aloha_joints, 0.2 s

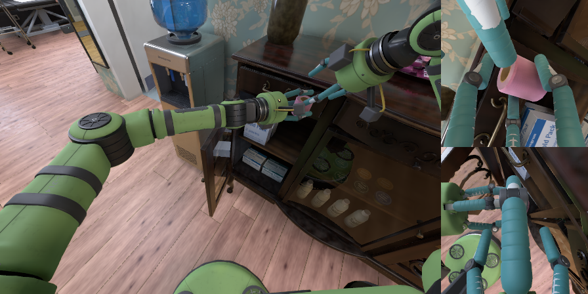R joints 65 58 -26 116 75 -100 -4, 515 -281 1059, 59 18 -79, 62 -72 31, 79. L joints 84 3 -93 78 23 -4 -148, 539 -274 1005, 31 -94 -12, -84 -21 -50, 54. Torso joints 637. Camera 128 -5 1303, 65 -4 -76, -6 -100 0
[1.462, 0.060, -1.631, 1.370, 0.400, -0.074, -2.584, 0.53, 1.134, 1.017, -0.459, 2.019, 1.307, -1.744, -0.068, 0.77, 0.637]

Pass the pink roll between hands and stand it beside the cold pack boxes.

[1.464, 0.059, -1.632, 1.369, 0.401, -0.074, -2.582, 0.49, 1.131, 1.014, -0.462, 2.015, 1.301, -1.739, -0.071, 0.77, 0.637]
